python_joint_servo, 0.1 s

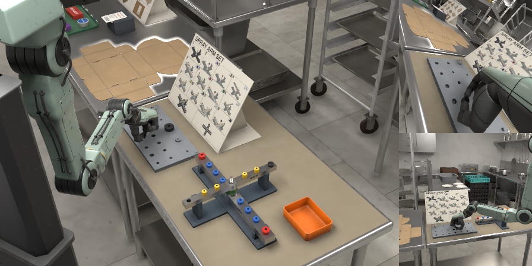R joints -16 -3 97 -11 -54 17, 563 128 42, 7 0 -100, 100 5 7, 5, tips 22 39 128, 24 72 130, 8 53 82, -14 49 73. Torso joints 829. Base. Camera -636 -864 1265, 66 42 -62, 50 -86 -4
arm.servo_j([-0.286, -0.052, 1.692, -0.192, -0.943, 0.290])
arm.gripper.move(0.005)
arm.move_thumb(0.022, 0.039, 0.128)
arm.move_index(0.024, 0.072, 0.130)
arm.move_middle(0.008, 0.053, 0.082)
arm.move_ring(-0.014, 0.049, 0.073)
torso.move(0.829)
base.move(0.000, 0.000, 0.000)

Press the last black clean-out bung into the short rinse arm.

arm.servo_j([-0.166, -0.076, 1.787, -0.092, -0.998, 0.135])
arm.gripper.move(0.000)
arm.move_thumb(0.023, 0.047, 0.125)
arm.move_index(0.025, 0.064, 0.127)
arm.move_middle(0.008, 0.053, 0.079)
arm.move_ring(-0.014, 0.050, 0.070)
